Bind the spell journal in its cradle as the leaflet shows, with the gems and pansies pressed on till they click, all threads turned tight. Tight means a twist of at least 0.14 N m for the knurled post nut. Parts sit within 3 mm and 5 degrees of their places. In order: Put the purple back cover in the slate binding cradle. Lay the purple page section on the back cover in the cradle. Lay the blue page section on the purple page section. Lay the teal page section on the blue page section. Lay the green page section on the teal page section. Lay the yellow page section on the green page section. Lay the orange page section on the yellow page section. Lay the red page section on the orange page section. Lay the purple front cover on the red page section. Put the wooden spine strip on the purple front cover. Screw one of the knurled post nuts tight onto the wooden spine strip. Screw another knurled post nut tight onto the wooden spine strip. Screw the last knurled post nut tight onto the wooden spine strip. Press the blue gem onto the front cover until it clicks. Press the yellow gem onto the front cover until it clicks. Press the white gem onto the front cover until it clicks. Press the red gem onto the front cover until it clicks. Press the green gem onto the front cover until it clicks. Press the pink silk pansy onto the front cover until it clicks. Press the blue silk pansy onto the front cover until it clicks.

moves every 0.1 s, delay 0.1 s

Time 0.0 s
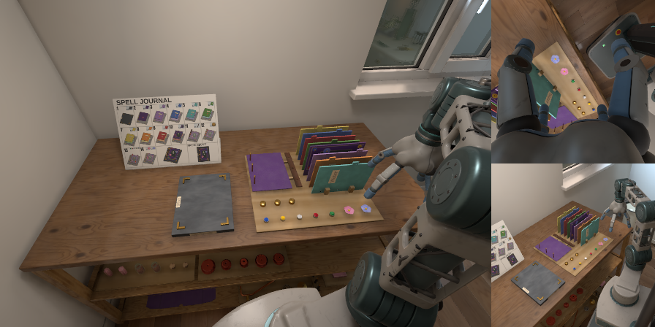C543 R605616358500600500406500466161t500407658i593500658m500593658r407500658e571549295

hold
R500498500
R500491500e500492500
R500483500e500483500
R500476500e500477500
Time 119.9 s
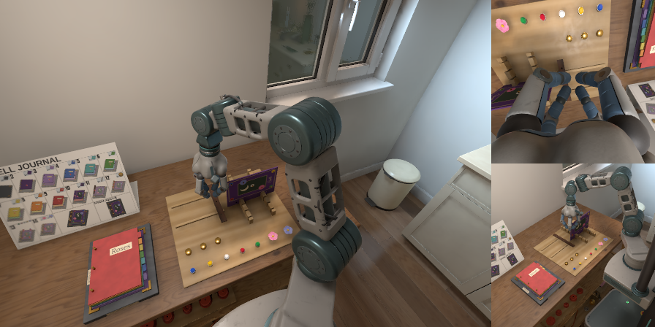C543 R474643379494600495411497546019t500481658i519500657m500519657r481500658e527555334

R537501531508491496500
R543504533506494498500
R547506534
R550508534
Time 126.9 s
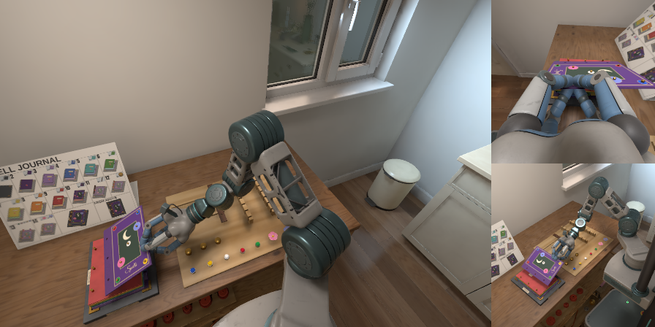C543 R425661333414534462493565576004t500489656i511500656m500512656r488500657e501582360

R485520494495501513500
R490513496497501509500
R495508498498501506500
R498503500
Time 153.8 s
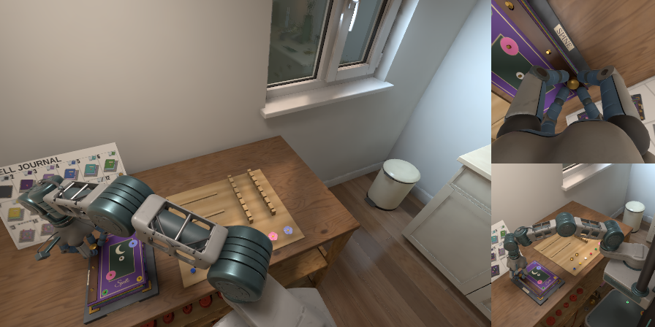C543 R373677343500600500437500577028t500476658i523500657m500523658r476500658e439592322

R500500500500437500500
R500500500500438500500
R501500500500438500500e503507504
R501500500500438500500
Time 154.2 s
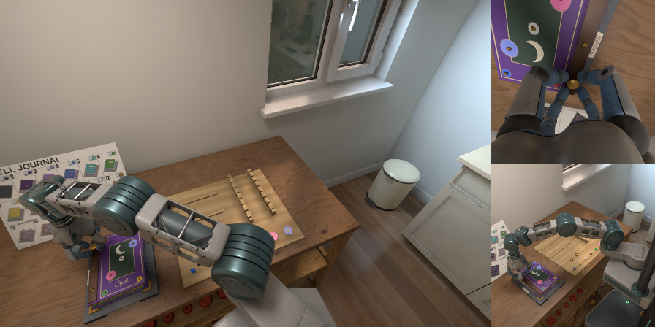C543 R373677343500600500400500499028t500476658i523500657m500523658r476500658e440593323

R500500500500438500500
R500499500500438500500
R500500499501437500500
R500500500501437500500
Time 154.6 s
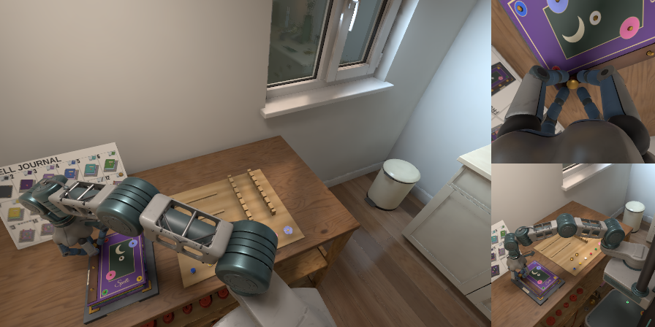C543 R373676343500600500438500421028t500476658i523500657m500523658r476500658e441596324

R500500500500438500500
R500500501500438500500e502507503
R500500501500438500500
R500500500500437500500
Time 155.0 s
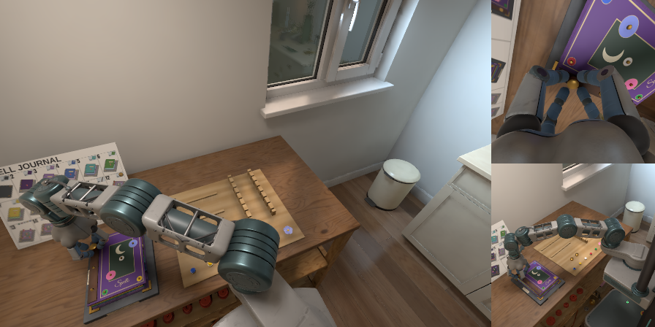C543 R373677343500600500523500403028t500476658i523500657m500523658r476500658e442597325

R500501499500445500500t500505500i495500500m500495500r505500500
R500501500500460500500
R501500501500477500500t500506500m500495500r505500500
R500500500500490500500t500506500i495500500m500495500r505500500
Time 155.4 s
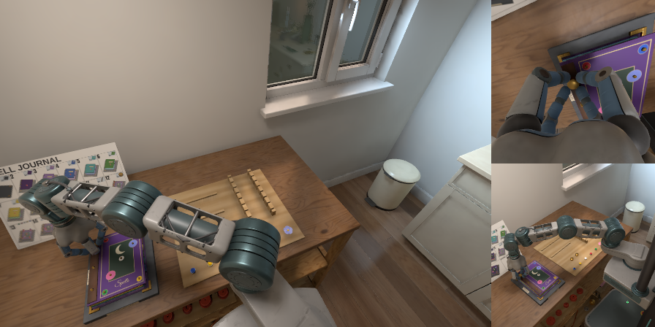C543 R373677343500600499581499442020t500481658i520500658m500519658r480500658e442599325

Rt500500499i499500500m500499500r503500500
Rt500504497i495500497m500495497r505500497
Rt500506496i492500495m500491495r508500495
R500500500500505500500i492500496
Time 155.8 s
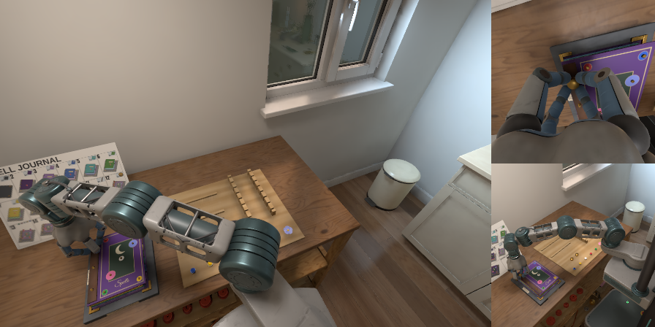C543 R373677343500600499582499443018t500482657i519500657m500518657r482500657e442599325

R501499500500525500500r507500497
R500499500500548500500m500493497e501498500
R500499500500560500500
R500499500500562500500t500505498
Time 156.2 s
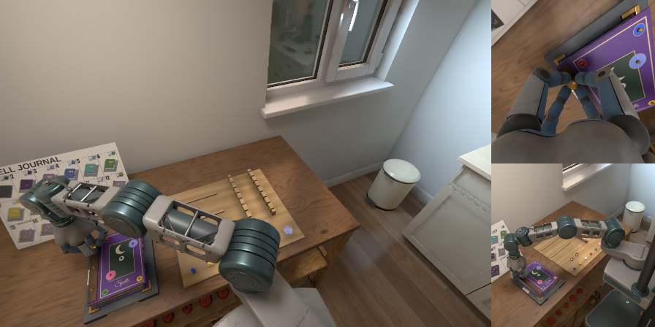C543 R373677343500600499549499413017t500482657i518500657m500518657r482500657e442599325

R500499500501562500500
R500499500500563500500e500497499
R500499500500563500500
R501499500500563500500
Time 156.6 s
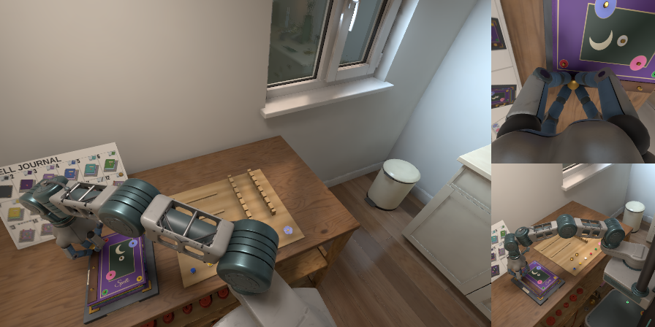C543 R373677343500600500453500412018t500482657i518500657m500518657r482500657e441597324

R500500500500562500500
R500500500500562500500
R500499500500562500500
R500499500500563500500
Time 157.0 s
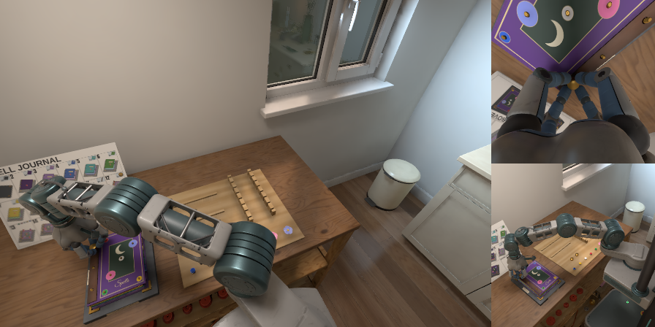C543 R373677343500600500404500470018t500482657i518500657m500518657r482500657e441595324

R500499499500563500500e499498498
R500499499500563500500
R500500500500562500500
R500500500500562500500
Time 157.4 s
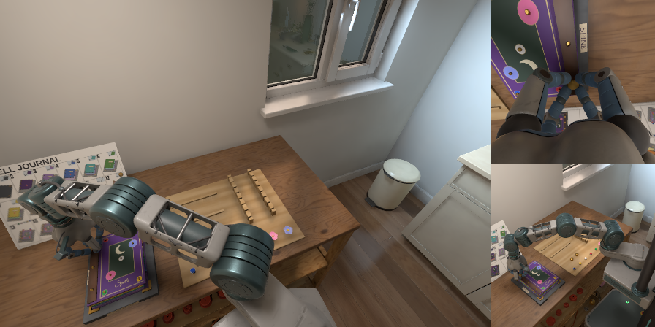C543 R373677343501600501424500565018t500482657i518500657m500518657r482500657e439593322

R500499500500562501500
R501499500500562501500
R501500500500563500500
R500500500500563500500
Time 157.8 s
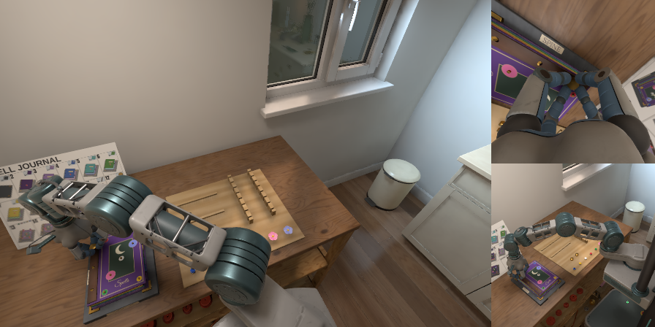C543 R373677343500600500492500600018t500482657i518500657m500518657r482500657e439591321

R500499500500562500500
R500499500500562500500
R500500500500563500500
R500500500500560500500t500504499i495500498m500494498r506500498e500498499
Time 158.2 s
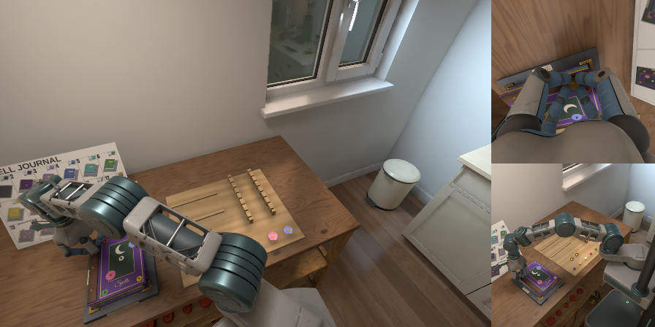C543 R373677343501600500573500568017t500482657i518500657m500518657r482500657e438590320

R500499500500547501500t500501499i498500499m500498499r502500499
R500499500500532500500t500499500i501500500m500501500r499500500
R500500500500517500500t500497500i503500500m500503500r497500500
Rt500496500i504500500m500504500r496500500
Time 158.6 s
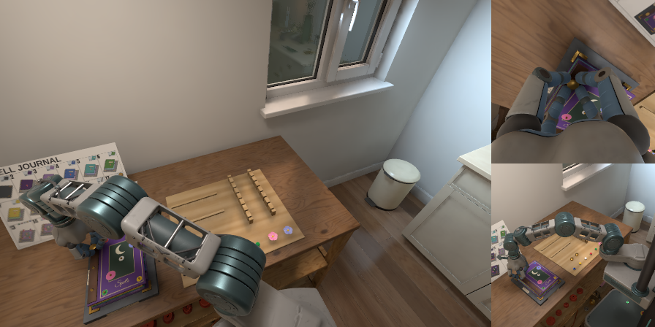C543 R373677343500600499599500515020t500481657i520500657m500520658r481500658e437589320

R501500500
hold
Rt500499500
R500499500500486500500m500501500r499500500
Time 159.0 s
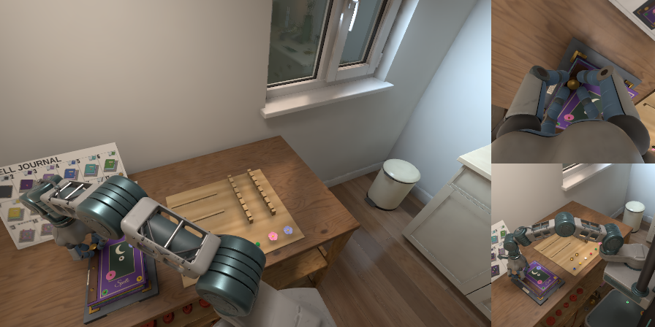C543 R373677343500600499599500513027t500477657i523500657m500523658r477500658e437589320

R500498500500463500500
R501498500500445500500
R501499500500438500500
R500500501500437500500
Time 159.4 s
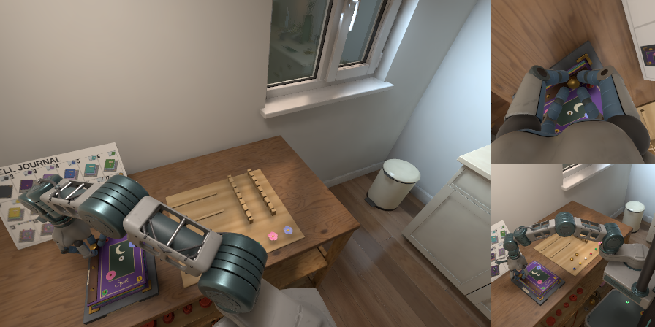C543 R373677343500600500570500572028t500477657i523500657m500524658r476500658e438590320

R500500500500438500500
R500500500500438500500
R500499500500437500500
R500500500500437500500
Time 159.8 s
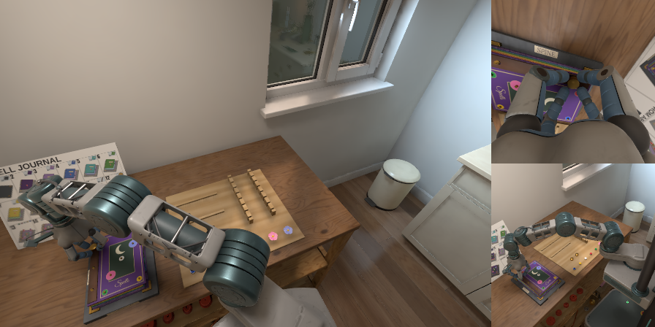C543 R373677343500600500499500600028t500477657i523500657m500524658r476500658e439591321

R500500500500438500500
R500500500500438500500e504507504
R500500500500438500500
R501500500500437500500
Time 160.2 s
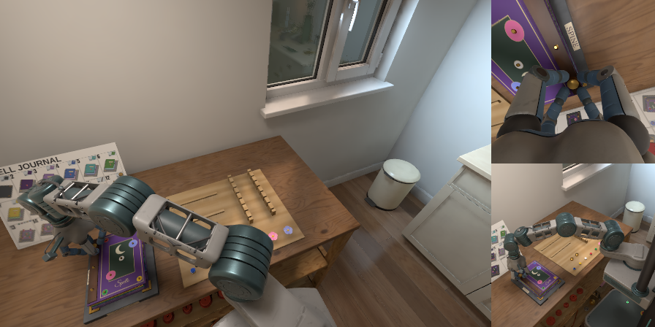C543 R373677343500600501415500552028t500477657i523500657m500524658r476500658e440593323

R501499500500437500500
R500500499500438500500
R500500501500438499500
R500500500500438499500
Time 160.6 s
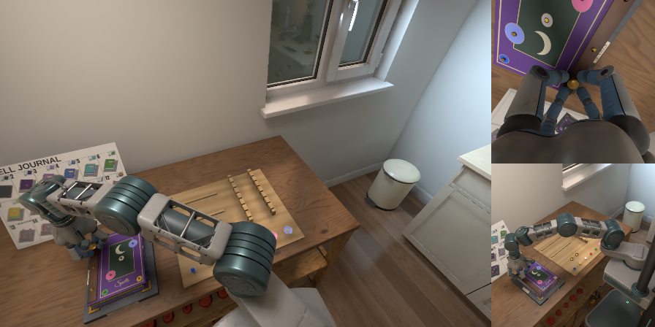C543 R373676343500600500406500466028t500477657i523500657m500524658r476500658e441594324

R500500500500438500500
R500500500500438500500e503506502
R501500500500437500500
R500500500500437500500
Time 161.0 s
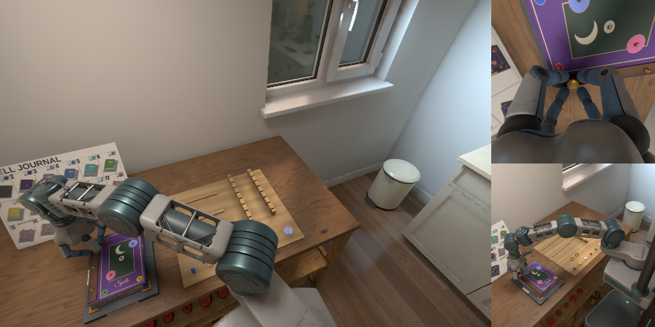C543 R373677343500600500457500410028t500477657i523500657m500524658r476500658e441596324

R500500500500438501500
R500500500500438500500
R500500500500438500500e501506501
R500501500500446500500t500505500i495500500m500494500r506500500
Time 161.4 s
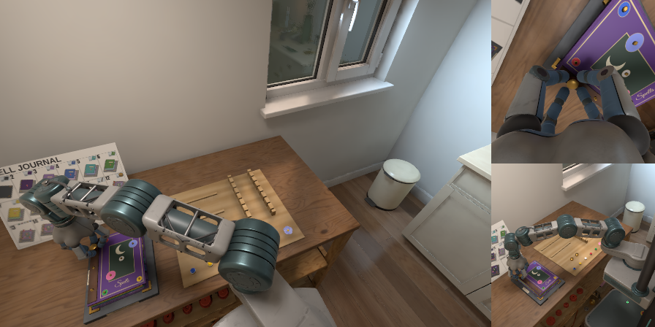C543 R373677343500600500554500416028t500477657i523500657m500524658r476500658e442599325

R500501500500460500500
R500500500500476500500t500505500i495500500m500494500r506500500
Rt500501500i495500500m500494500r501500500
Rt500502499i497500498m500496498r504500498
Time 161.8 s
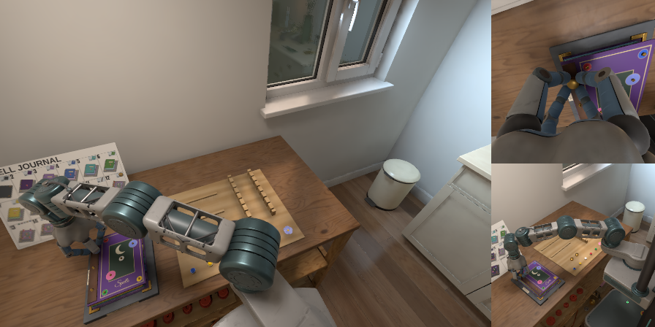C543 R373677343500600500582499443019t500481658i520500658m500519658r481500658e442600325

R501500500500500501500t500505497i492500496m500492496r508500496
Rt500506497m500492495r509500496
R500500500500500500500
hold
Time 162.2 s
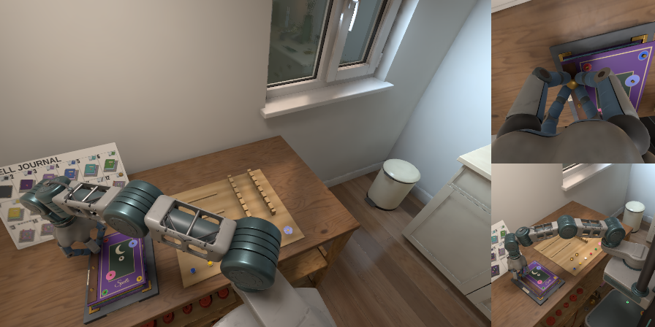C543 R373677343500600500582500443017t500481657i518500657m500517657r482500658e442599325

Rt500505498i494500497m500494497r507500497
R500499500500504500500
R500499500500525500500
R500500500500548500500t500503499i495500498m500495498r505500498e500499500
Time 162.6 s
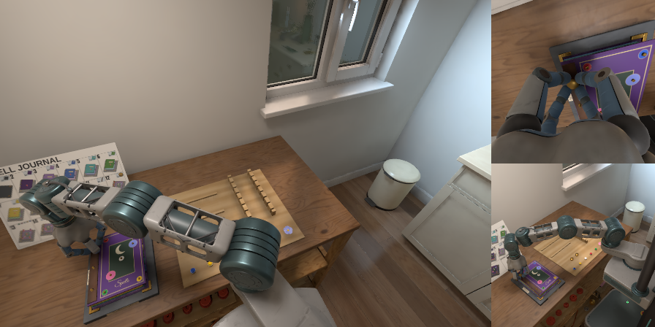C543 R373677343500600500579500439018t500481657i519500657m500518657r482500658e442599325

R500499500500560500500t500504499
R501499500500562500500t500504498i494500497m500494497r506500497
R500500500500562500500t500505498i493499497m500493497r508499497
R501500500500563500500r508499496
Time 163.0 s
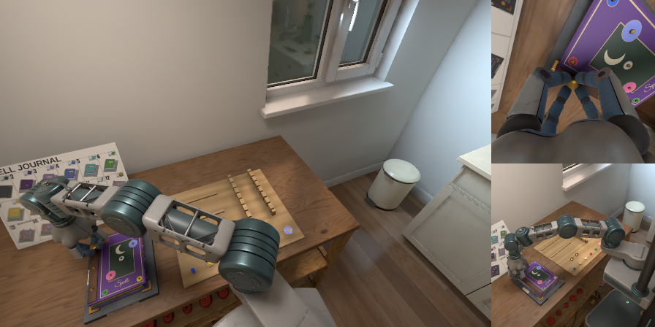C543 R373677343500600500496500400018t500481657i518500657m500518658r482500658e442597325

R501499500500563500500e499497499
R501500500500563500500i493499497
R501500500500562500500i493499497
R501499500500562500500
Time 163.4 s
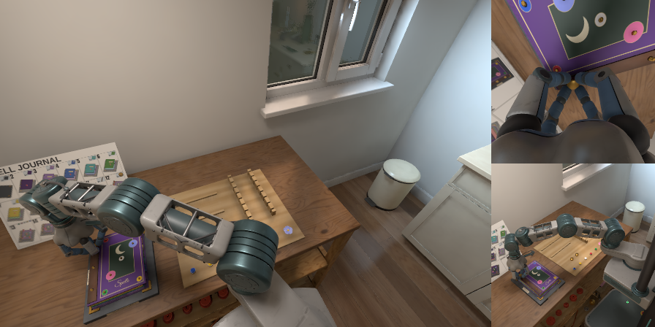C543 R373677343499600501419500441018t500481657i518500657m500518658r482500658e441595324

R501500500499562500500
R501500500499563500500
R501499500500563500500
R501499500500563500500
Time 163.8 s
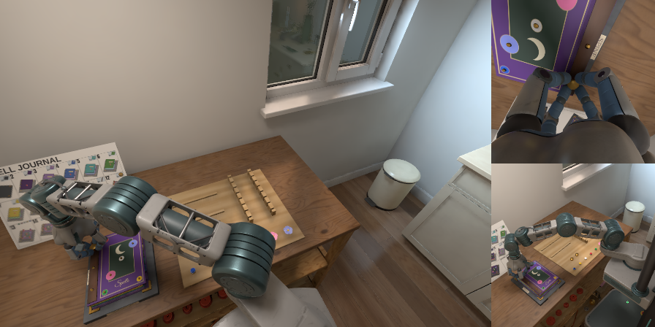C543 R373677343500600501403500526018t500482657i518500657m500518658r482500657e440593323

R501500500500562500500e498499499
R501500500499562500500i493499497m500492496r508499497
R500500500499562500500
R500500499500563500500
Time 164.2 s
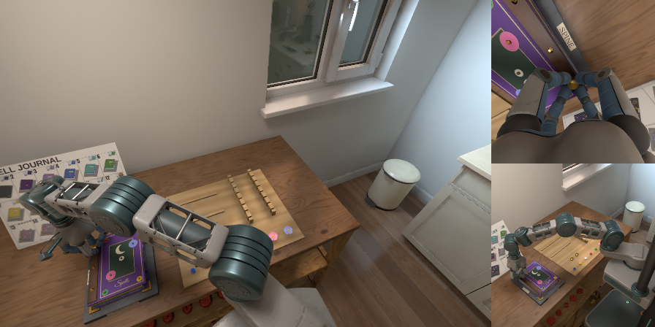C543 R373677343500600500450500587018t500482657i519500657m500518658r482500657e440593322

R501500499500563500500
R501499499500562500500
R500499500500562500500
R500500500500562500500
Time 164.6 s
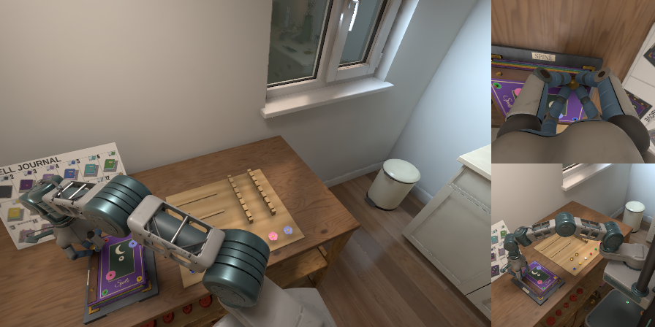C543 R373677343501600500546500589018t500482657i519500657m500518657r482500658e438590321

R500500500500563500500
R500500500500560500500t500504498i494499497m500494497r505499497
R500499500500547500500t500501499i498500499m500498499r502500499
R500499500500532500500t500499500i501500500m500501500r499500500
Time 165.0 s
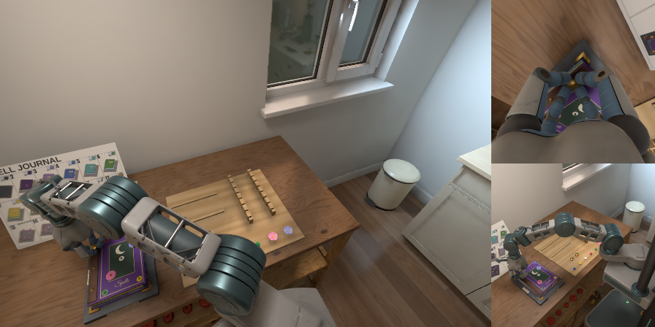C543 R373677343500600499596500527018t500481657i519500657m500518657r482500658e437589320

R500500500500516500500t500497500i503500500m500503500r497500500
R500500500501506500500t500496500i505500500m500504500r496500500
Ri504500500
Ri502500500m500503500r497500500
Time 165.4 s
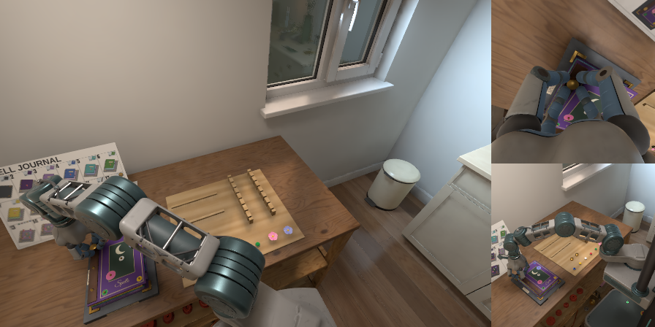C543 R373677343500600500599500512025t500478657i522500657m500521658r479500658e437589319

hold
R500499500500486500500
R500498500500462500500e503503505
R500498500500445500500
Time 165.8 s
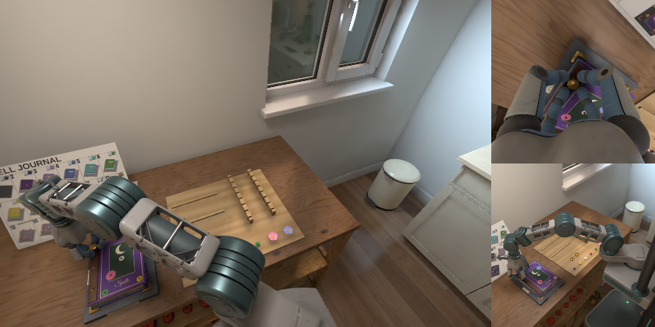C543 R373677343500600500597500526028t500477657i523500657m500523658r476500658e437589319

R501499501500439500500
R500500499499438500500
R500500499500437500500
R501500501500437500500
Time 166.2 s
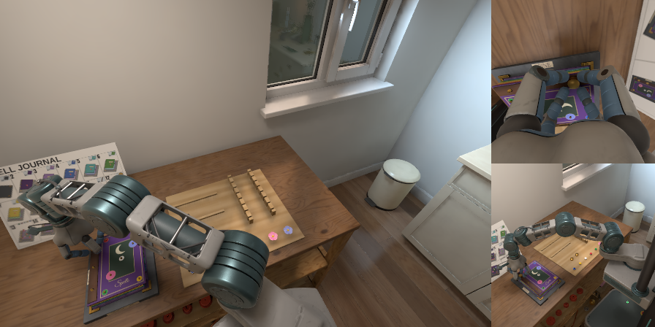C543 R373677343500600500542500591028t500477657i523500657m500524658r476500658e438590321

R501499500500437500500
R500500500500438500500
R500500500500438500500
R500500500500438499500
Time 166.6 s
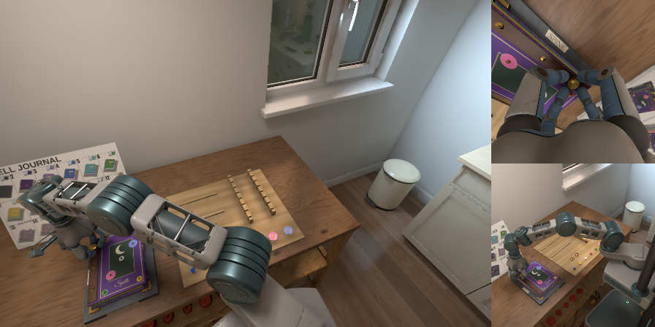C543 R373677343500600500455500590028t500477657i523500657m500524658r476500658e439591322

R500500500500438500500e502507504
R500500500500437500500
R501500501500437500500
R500500499500438500500
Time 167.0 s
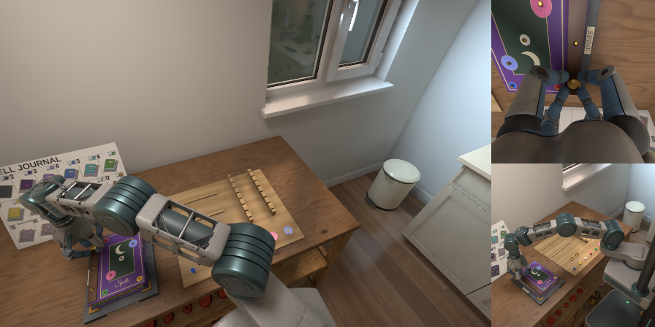C543 R373677343500600500402500521028t500477657i523500657m500524658r476500658e440594323

R500500499500438500500
R500500500500438500500
R500500501500438500500
R500500500500437500500e502506502
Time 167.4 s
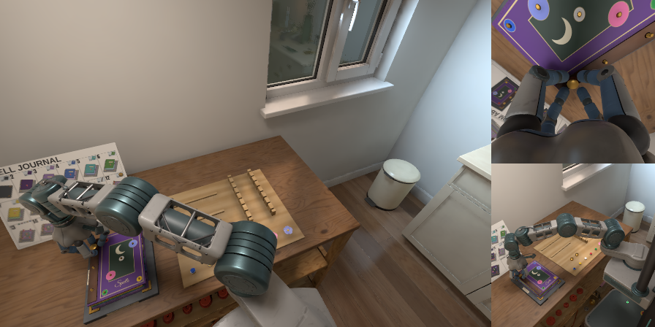C543 R373677343500600500422500437028t500477657i523500657m500524658r476500658e441595324

R501500500501437500500
R500500500501438500500
R500500500500438500500e502507502
R500500500500438500500
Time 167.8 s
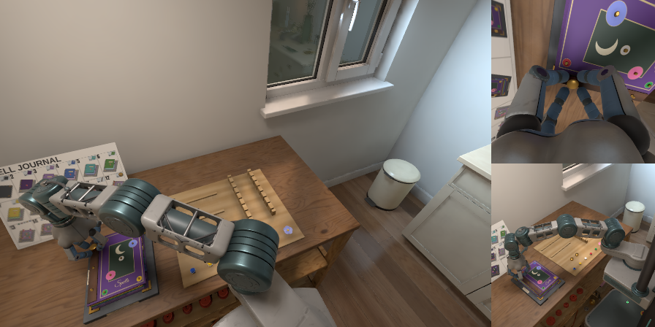C543 R373677343500600500512500401028t500477657i523500657m500524658r476500658e442598325

R501500500500438500500
R500500500500446500500t500505500i495500500m500495500r506500500
R499501500500460500500
R500500500500476500500t500505500i495500500m500495500r506500500
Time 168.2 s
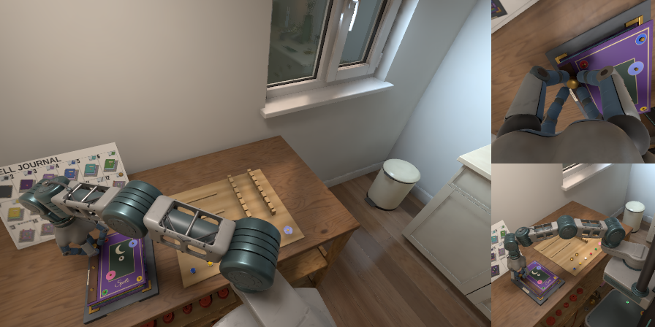C543 R373677343500600500573500432024t500479657i521500657m500522658r479500658e442599325

R500500500500490500500t500505500i495500500m500495500r506500500
Rt500501500i499500500m500498500r503500499
R501500500500500500500t500504498i494500497m500494497r507500496
Rt500505496i491500495m500491495r509500494
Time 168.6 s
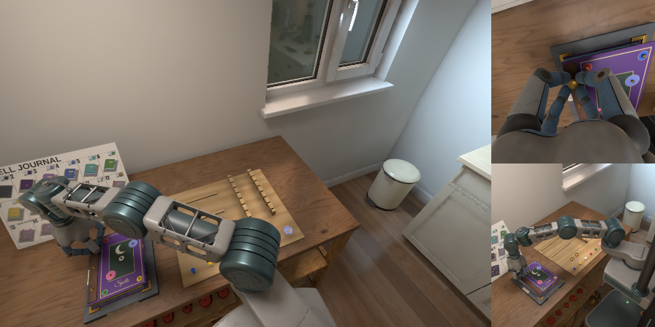C543 R373677343500600500582500443019t500481658i519500658m500519658r482500658e442599325

Rt500505497m500492496
R500500500500504500500i493500497r509500496
R500500500500525500500m500494497
R500500500500548500500e500499500
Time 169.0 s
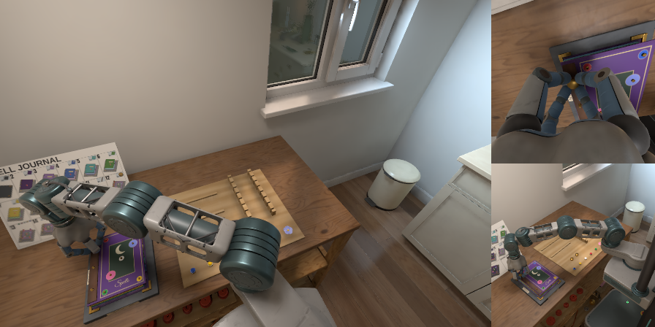C543 R373677343500600500574500433018t500481657i518500657m500518657r482500658e442599325

R500499500500560500500
R500499500500562500500
R500500500500563500500
R501500500500563500500
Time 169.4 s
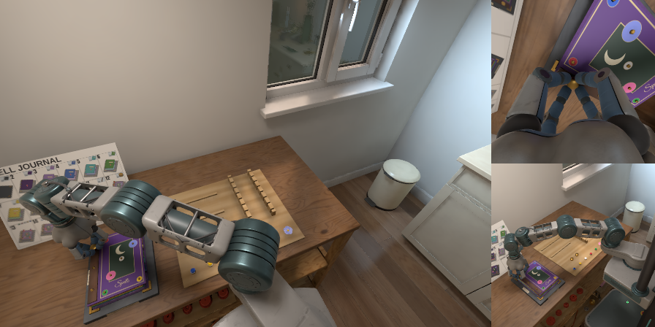C543 R373677343500600500507500400018t500482657i518500657m500518657r482500658e442598325

R501500500500562500500e500497499
R500500500500562500500
R500500500500563500500
R500500500500563500500
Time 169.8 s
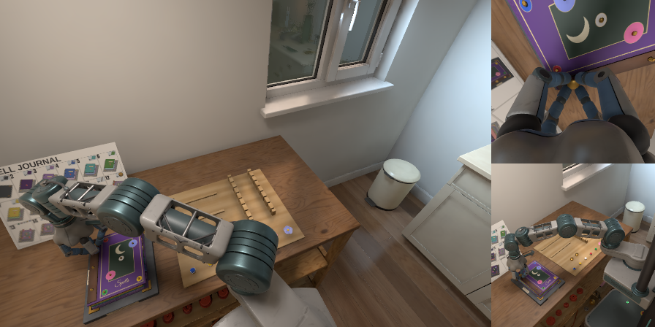C543 R373677343500600500419500441018t500482657i518500657m500518657r482500658e441595324

R501500500500562500500
R500499500500562500500
R500500500500563500500e499497498
R500500500500563500500
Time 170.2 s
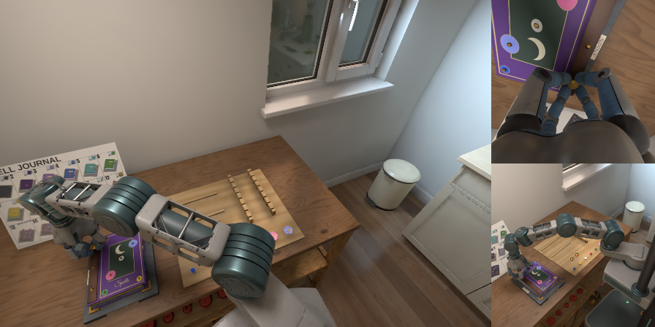C543 R373677343500600501403500526018t500482657i518500657m500518657r482500658e440594323

R501500500500562500500
R500500500500562500500
R500499500500562500500
R500499500500563501500
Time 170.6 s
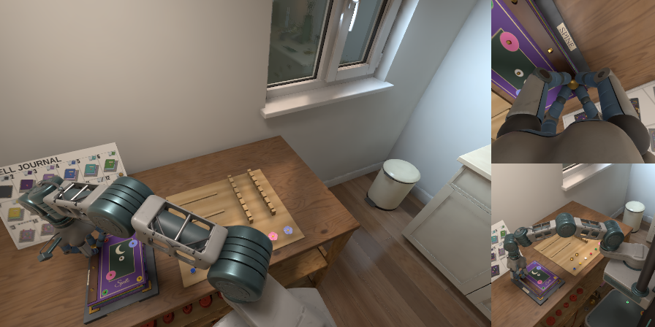C543 R373677343501600501450500586018t500482657i518500657m500518657r482500658e439593322

R500500500500563501500
R500500500500563500500e500499499
R500500500500562500500
R500500500500562500500i492499496r508499496
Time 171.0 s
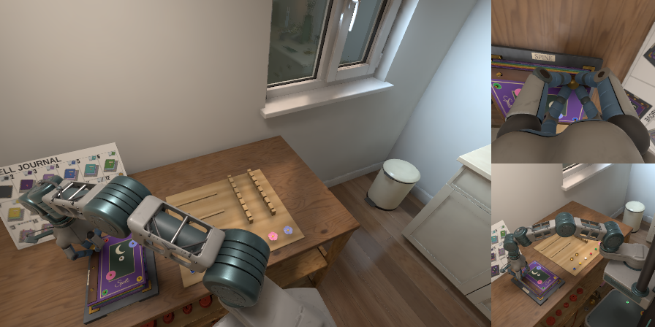C543 R373677343501600500537500593018t500482657i518500657m500518657r482500658e438591321

R500500500500562500500
R500500500500560500500t500503498i494499497m500495497r506499497
R501499500500548500500t500501499i498500499m500498499r502500499
R501499500500532500500t500499500i501500500m500501500r499500500
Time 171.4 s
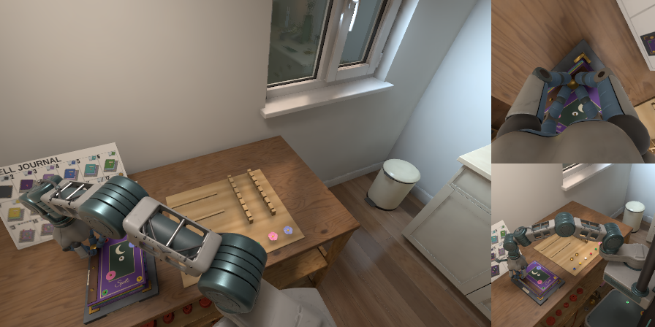C543 R373677343500600499594500533018t500481657i518500657m500518657r482500658e437590320

R500500500500516500500t500497500i503500500m500503500r497500500
Rt500496500i504500500m500504500r496500500
hold
Rr497500500
